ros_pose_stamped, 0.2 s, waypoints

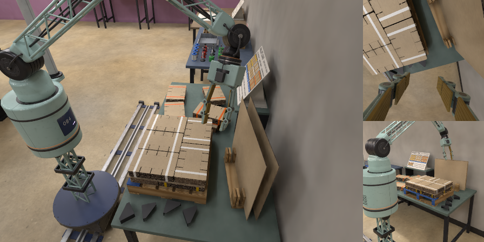R 939 -100 475, -15 -38 -91, 90 -44 3, 73. Base. Camera 942 -821 1055, -15 76 -63, 98 17 -3
pose: {position: {x: 0.9389, y: -0.0997, z: 0.4752}, orientation: {x: 0.832, y: 0.513, z: -0.168, w: 0.124}}
gripper: {position: 0.0731}
base: {forward: 0.0000, left: 0.0000, turn_left: 0.000}

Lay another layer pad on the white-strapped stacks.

pose: {position: {x: 0.9847, y: -0.0762, z: 0.4722}, orientation: {x: 0.782, y: 0.575, z: -0.175, w: 0.162}}
gripper: {position: 0.0622}
base: {forward: 0.0001, left: 0.0001, turn_left: 0.000}
